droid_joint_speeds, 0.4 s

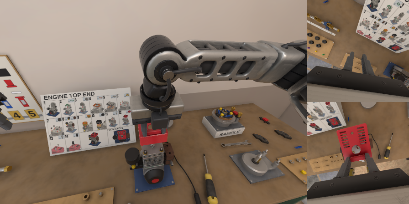R joints 104 27 -85 121 -86 94 92, 357 -52 291, 21 1 -98, 3 -100 -1, 43. L joints 100 76 -78 116 -94 100 -126, 411 361 317, 27 11 -96, 27 -96 -3, 24. Torso joints 450. Base. Camera 128 -14 542, 82 -13 -55, -16 -99 0

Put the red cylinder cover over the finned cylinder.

[-0.03, 0.00, -0.03, 0.02, -0.05, -0.02, 0.01, 0.70, 0.00, 0.00, 0.00, 0.00, 0.00, 0.00, 0.00, 0.79, 0.000, 0.000, 0.000, 0.000]
